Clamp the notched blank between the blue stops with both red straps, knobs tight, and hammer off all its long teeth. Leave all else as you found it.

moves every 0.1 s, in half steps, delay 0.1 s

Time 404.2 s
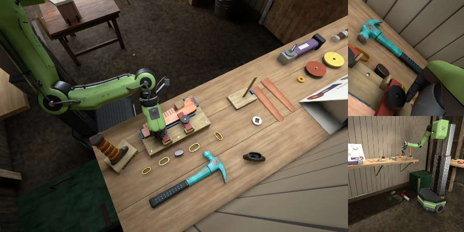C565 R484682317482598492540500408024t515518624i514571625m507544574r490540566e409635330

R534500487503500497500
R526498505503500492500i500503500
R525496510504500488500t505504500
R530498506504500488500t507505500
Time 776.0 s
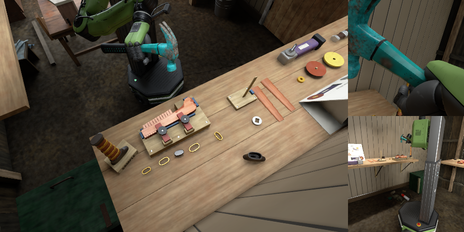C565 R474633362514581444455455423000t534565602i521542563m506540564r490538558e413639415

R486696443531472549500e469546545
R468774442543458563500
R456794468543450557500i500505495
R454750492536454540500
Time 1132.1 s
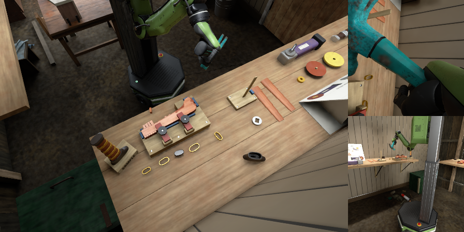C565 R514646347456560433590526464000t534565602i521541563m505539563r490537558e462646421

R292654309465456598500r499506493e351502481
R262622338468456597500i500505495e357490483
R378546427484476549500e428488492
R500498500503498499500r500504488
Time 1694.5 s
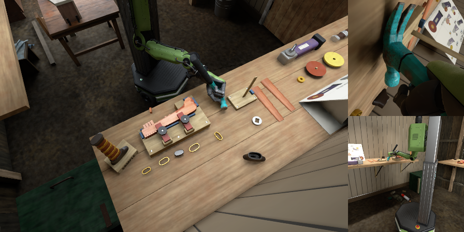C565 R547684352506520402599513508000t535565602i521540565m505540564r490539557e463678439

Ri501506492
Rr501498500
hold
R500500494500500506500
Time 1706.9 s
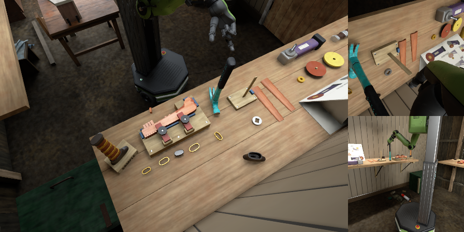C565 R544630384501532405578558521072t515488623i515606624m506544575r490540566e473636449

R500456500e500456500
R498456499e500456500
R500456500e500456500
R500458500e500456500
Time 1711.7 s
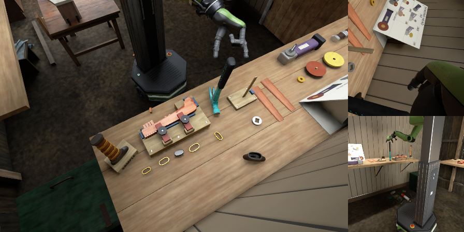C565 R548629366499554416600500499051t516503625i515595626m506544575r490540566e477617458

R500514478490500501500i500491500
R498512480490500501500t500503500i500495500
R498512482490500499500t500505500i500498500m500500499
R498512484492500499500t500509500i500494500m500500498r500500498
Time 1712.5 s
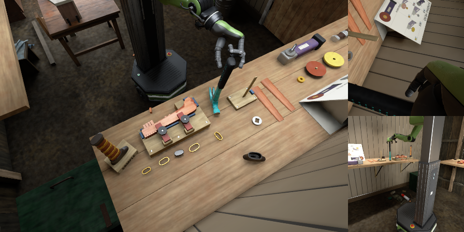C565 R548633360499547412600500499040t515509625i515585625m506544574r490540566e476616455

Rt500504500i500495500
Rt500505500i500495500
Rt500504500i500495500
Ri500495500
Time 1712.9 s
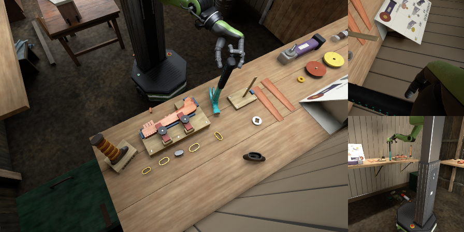C565 R548633360499547412600500499031t515515625i515578626m506544575r490540566e476616455

Rt500503500i500495500
Rt500504500i500495500
Rt500504500i500495500
R500500500t500504500i500495500
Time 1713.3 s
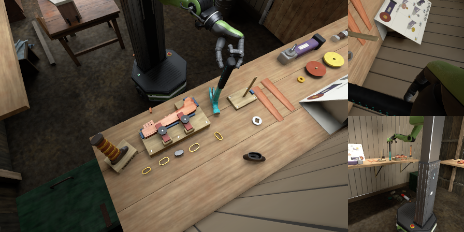C565 R548633360499547412600500499024t515519625i515572626m506544575r490540566e476616456

Rt500505500i500495500
Rt500505500i500495500
Rt500505500i500495500
Rt500505500i500494500
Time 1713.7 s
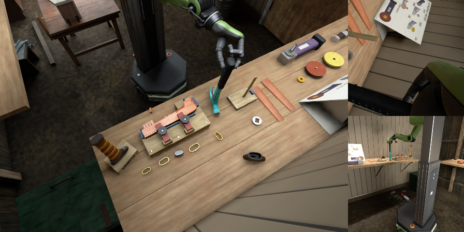C565 R548633360499547412600500499016t515524625i516567626m506544575r490540566e476616456

Rt500505500i500494500
Rt500506498i500494498m500500499
Rt501517495i502484494m500500497r500500498
Rt502527491i504475490r500500497
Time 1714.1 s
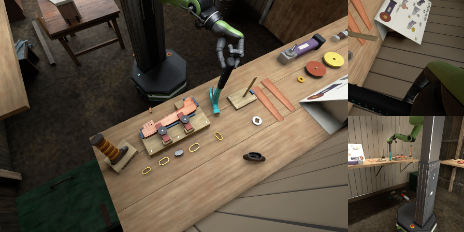C565 R548633360499547412600500499012t515526624i515563625m506544573r490540565e476616456

Rt503529490i505473489m500500497r500500497
Rm500500497r500500497
Ri505473488m500500497r500500497
Rm500500497r500500497
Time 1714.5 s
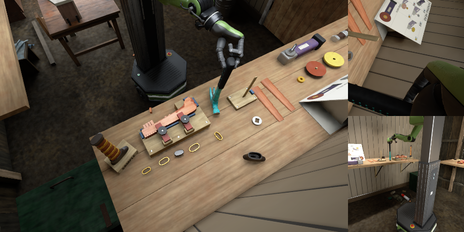C565 R548633360499547412600500499011t515527624i516563625m507544570r490541561e476616455

Rm500500497r500500497
hold
Rt502528490m500500497r500501497
hold
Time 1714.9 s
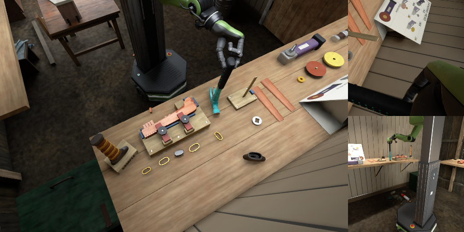C565 R548633360499547412600499499011t516527624i517563625m507544566r490541558e476616455

Rm500500497
R500498500504500500500m500501498r500501499
R502494500506502501500
R502492498508502501500
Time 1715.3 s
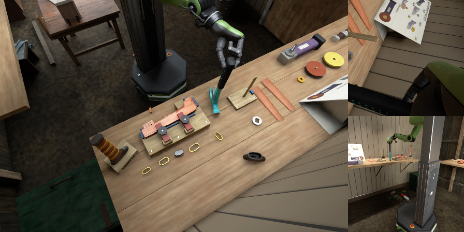C565 R548632360499548412600500499011t516527624i517563625m507545563r490542556e476616455

R502490498508502501500
R500486498508504501500
R498484500508504499500
R500482500506504499500
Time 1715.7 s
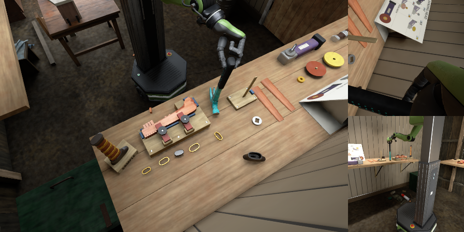C565 R548632360497554416600500496012t517527624i517563625m507545563r490542556e477614453

R500484502506502499500
R500488502504502500500
R500488504
hold
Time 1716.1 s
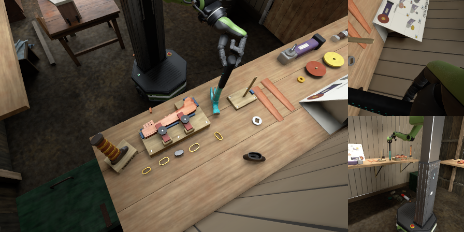C565 R548630360496557418600500495012t517527624i517563625m507545563r490542556e478613452

hold
hold
R500496502
R500490502504502500500
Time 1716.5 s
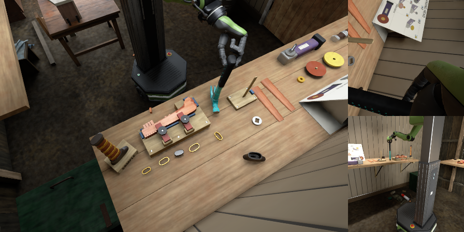C565 R548630360496557418600500495012t517527624i517563625m507545563r490542556e478613453

R500476502510504499500
R498462502512506497500
R498458504516508498500
R498456504518510498500
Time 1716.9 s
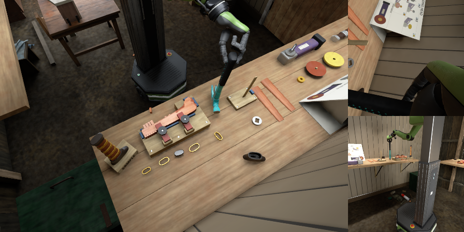C565 R547625360493564423600500491012t517527624i517563625m507545563r490542556e480610450

R498454502518510498500
R494460503518510498500
R491464507518512498500
R487468511519514496500
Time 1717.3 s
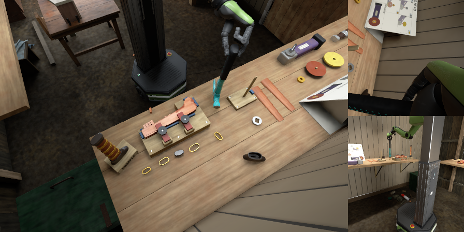C565 R547618361489572432599500484012t517527624i517563625m507545563r490542556e482607447

R485470513519516494500
R483474512519516494500
R481476512519516494500
R481476514519516494500
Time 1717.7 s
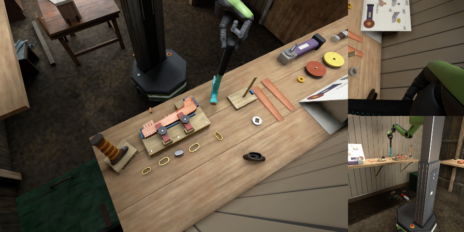C565 R543613364485582445596498472012t517527624i517563625m507545563r490542556e483603443

R481478514519518494500
R481478514517518496500
R479478512517518496500
R475480510515520495500
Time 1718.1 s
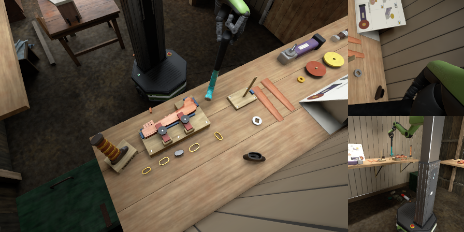C565 R539610366482589458591499459012t517527624i517563625m507545563r490542556e483602441

R471482507515520495500
R465484505513522495500
R458486502511524495500
R450492499509526495500
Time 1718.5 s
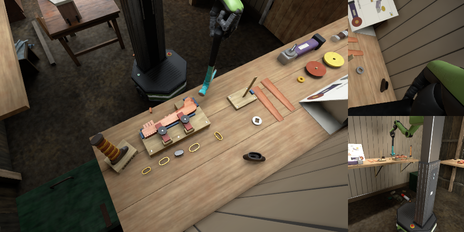C565 R531607367480593469584500445012t517527624i517563625m507545563r490542556e480601439

R446494495506526497500
R445496491504524498500
R445496489502520500500
R447498487500518500500
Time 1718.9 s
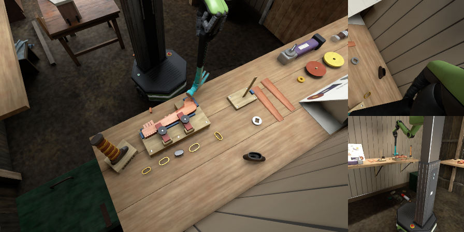C565 R520608365477594476573500432012t516527624i517563625m507545563r490542556e473603436

R451496483498514502500
R454498479498512504500
R454500477497510506500
R456500478495508506500
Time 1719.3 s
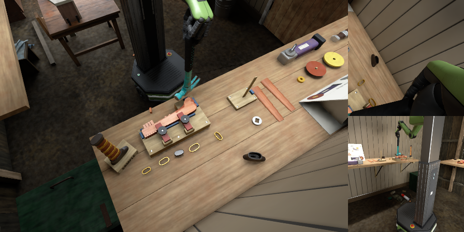C565 R510608361473593477567501425012t516527624i517563625m507545563r490542556e466603434

R456500478495506506500
R456500478495506506500
R456502478495506506500
R460506478493506505500
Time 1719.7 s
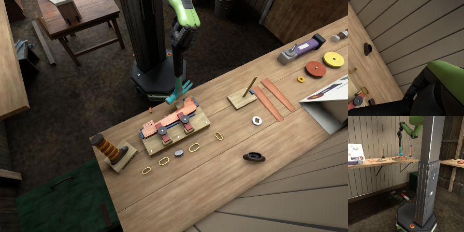C565 R500609356468591475563501422012t516527624i517563625m507545563r490542556e460603432

R468510481495504506500
R475512486495502506500
R479514486
R479516488496500504500
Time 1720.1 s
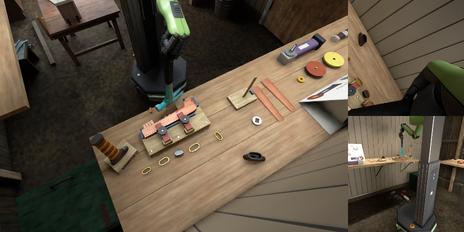C565 R494613351464589473561500421012t516527624i517563625m507545563r490542556e455604432

R479514488496500504500
R479514486496500504500
R479514486498500504500
R481512488497500506500
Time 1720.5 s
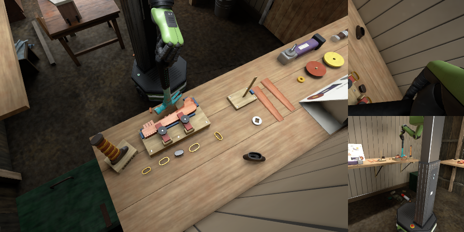C565 R490617348462587470561500421012t517527624i517563625m507545563r490542556e452605432

R481508488
R481504488496500504500
R483502488496500504500
R485500490496498504500
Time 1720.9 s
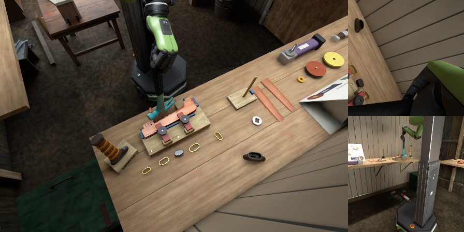C565 R486619345459586468561500421012t517527624i517563625m507545563r490542556e449604432

R487500493498500504500
R485502492498500504500
R485500490498500504500
R485500488498500504500
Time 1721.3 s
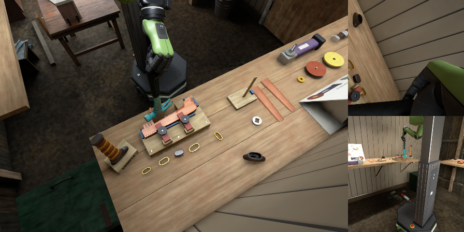C565 R482620342457584467562500421012t516527624i517563625m507545563r490542556e447604431

R485498488496500504500t503529489r500501500
R485498490
R485498490496500504500
R485494490
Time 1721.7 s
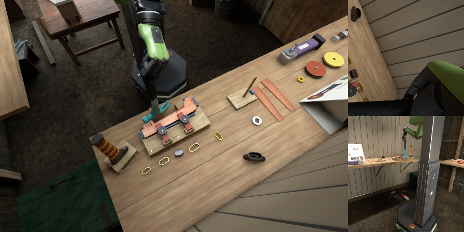C565 R479621340455583466562500421011t518528624i517563625m507545563r490543556e446604431

R483494490496500504500
R483494488496500504500
R485496490
R489494493498500502500
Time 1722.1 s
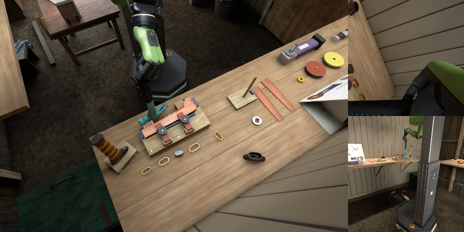C565 R476621337453581464562500421011t518528624i517563625m507545563r490543556e444603430

hold
hold
hold
hold
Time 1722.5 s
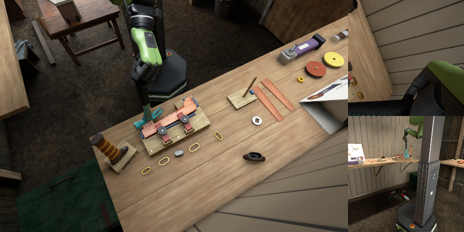C565 R475621336453580463561500421011t518528624i517563625m507545563r490543556e443603430

hold
hold
R500494504
Rt501528490
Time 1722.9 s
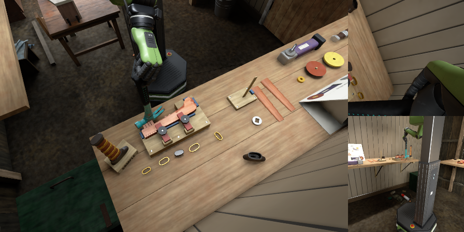C565 R475621336453580463562500421011t518528624i517563625m507545563r490543556e443603430

hold
hold
R511492511500500498500
R522492518502500496500
R528494523505500494500
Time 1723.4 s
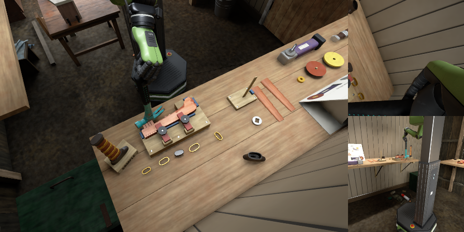C565 R476620338454581464562500421011t518528624i517563625m507545563r490543556e444603430

R530494523505500494500
R528494525505500494500
R528494525505500494500
R528494525505500494500
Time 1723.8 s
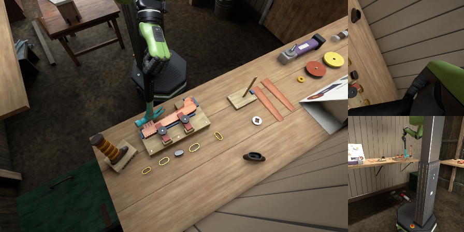C565 R482621342457584467561500421011t517528624i517563625m507545563r490543556e447604431

R530492523505500494500
R530492523505500494500
R530496523505500494500
R528496523505500494500
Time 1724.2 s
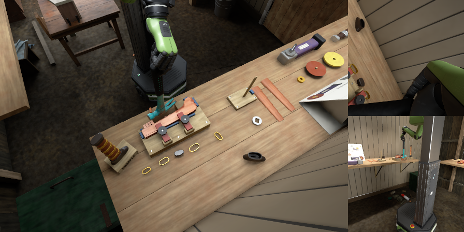C565 R488620347461587470561500421011t518528624i517563625m507545563r490543556e450605433

R526494523505500494500
R526494523503500494500
R522494520503500494500
R515496516
